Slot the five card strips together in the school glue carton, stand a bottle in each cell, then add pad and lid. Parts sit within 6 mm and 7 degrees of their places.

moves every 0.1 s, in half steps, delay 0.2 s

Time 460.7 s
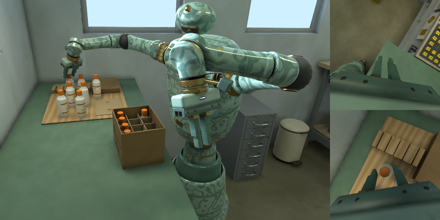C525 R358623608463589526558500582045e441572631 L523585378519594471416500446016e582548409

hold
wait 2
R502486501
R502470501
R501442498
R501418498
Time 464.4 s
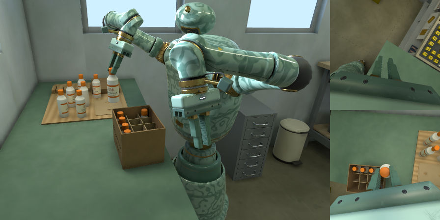C525 R449580492466590472436500577025e434540571 L523585378519594471416500446016e582548409

R576500409500470500500e527506410
R576500409500470500500
R576500412497470501500
R573498417497472501500
R561498430498476499500
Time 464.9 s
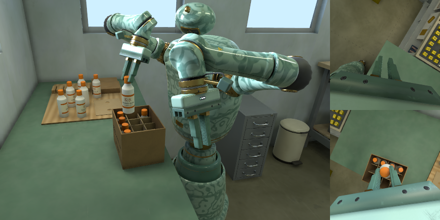C525 R467580471474590465420499559025e440540552 L522585378519594471416500446016e582548409

R548500443498480499500
R533508462498486499500
R520514477497492501500
R510516492
R504514498500498500500
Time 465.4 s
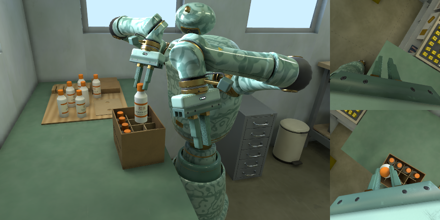C525 R479581456480590460411500545025e449541537 L523585378519594471416500446016e582548409

R502508501
R501504503
hold
hold
R500498500
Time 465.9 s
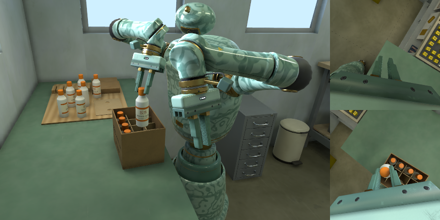C525 R480584455481590460410500544025e449543536 L523585378519594471416500446016e582548409

hold
R500500500
R499508497
R499516494500498500500
R499522497e493522493
R500526500
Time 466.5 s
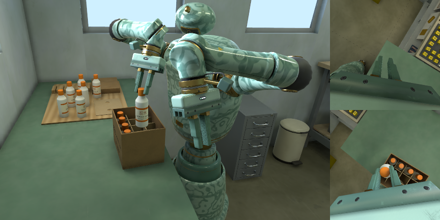C525 R480585455481590460410500544025e449543536 L523585378519594471416500446016e582548409

R502530501
R502530501
R503526499
R500522500
R502522501
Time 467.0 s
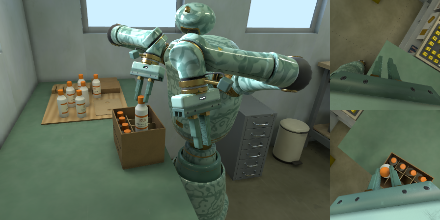C525 R479592454481590460410500543025e447548534 L523585378519594471416500446016e582548409

R501524503
R502538501
R499554502
R501566503
R501568503
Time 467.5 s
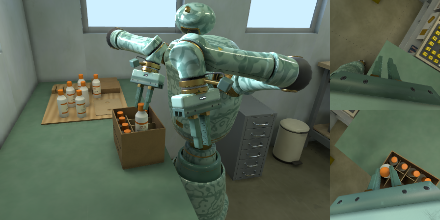C525 R479600454481590460410500543025e446552533 L523585378519594471416500446016e582548409

R502570501e494544491
R502566501e492548494
R502552501e497534493
R501538503e498524496
R499522502
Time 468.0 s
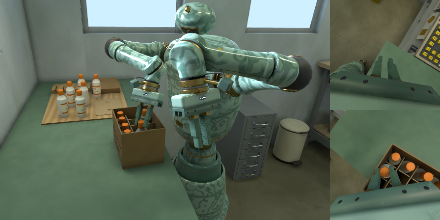C525 R480618454481589460410500543025e444563532 L523585378519594471416500446016e582548409

R502512501
R502504501
hold
hold
R500500500500500500510
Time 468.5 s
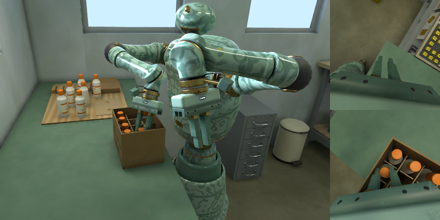C525 R480624454481590460410500543025e443567531 L523585378519594471416500446016e582548409

R500500500500500500504
hold
hold
hold
hold
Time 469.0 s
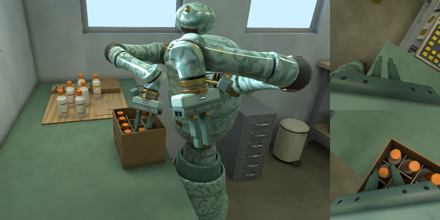C525 R479624454481590460410500543034e443567531 L522585378519594471416500446016e582548409

hold
hold
R499494502
R501484503
R502468501
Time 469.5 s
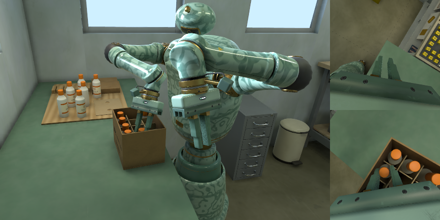C525 R480624454481590460410500543029e443567531 L523585378519594471416500446016e582548409

R502450501
R500442500
R500442500
R502454501
R502468501
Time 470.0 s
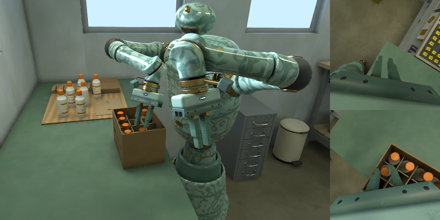C525 R480615454481589460410500543029e444561532 L523585378519594471416500446016e582548409

R499484502
hold
R500498500
R502498501
hold
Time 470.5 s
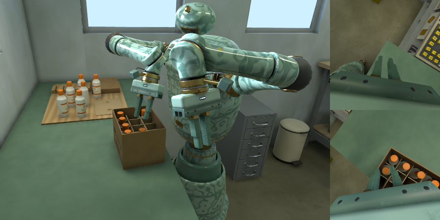C525 R479608454481590460410500543029e444556533 L523585378519594471416500446016e582548409

B496501500
B486504501
B473509501
B463512502
B458514502
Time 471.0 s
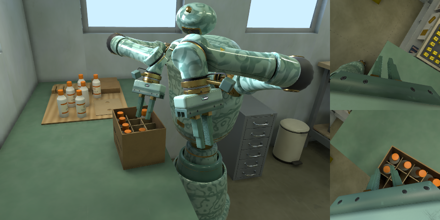C525 R482608455482590460410501543029e447556533 L526586379519594471416501446016e584548410

B460513502
B468510501
B480506501
hold
hold
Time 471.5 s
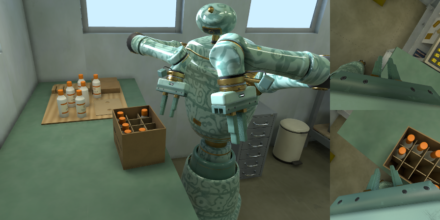C525 R504608460481589459409500542029e466556538 L547585384519594471416500446016e604548415

hold
hold
hold
R490500508500504500500
R475500519500508500503
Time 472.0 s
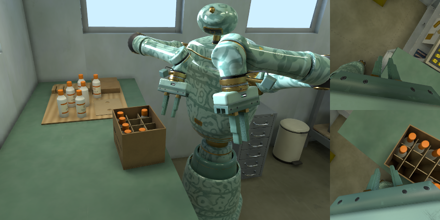C525 R504608460481590459409500542029e468556538 L548585384519594471416500445016e607548416

R452500535500514500500
R435498550500520500500
R418500561500526500500
R412500566500530500500
R408500568500530500500e462504571
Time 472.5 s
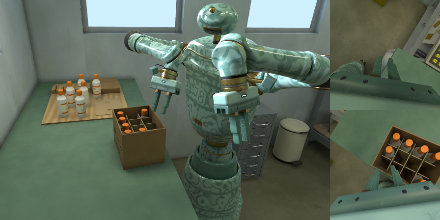C525 R493608468477589462415500553032e463555545 L548585384519594471416500445016e607548416

R409500571502530501503
R407500570502530501500
R407498570502530501500
R409498571500530500500
R409498571500530500503
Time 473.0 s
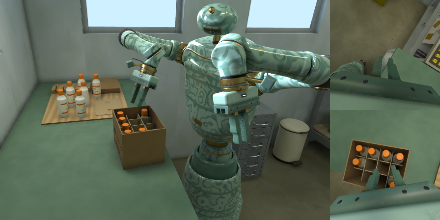C525 R469608486467589469432500573035e454555565 L548585384519594471416500445016e607548416

R409500571502530501500
R409500571502530501500
R409500571502530501500e495510562
R409498571500530500503e496516560
R409500571500532500500e499512555
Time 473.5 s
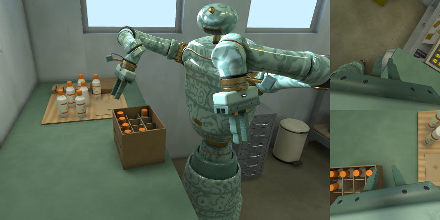C525 R444608504460589479454500589038e450556584 L548585384519594471416500445016e607548416

R410500569501530503500
R410498569501530503500
R409498571502530501503
R410498572500530500500
R411498571499530502500
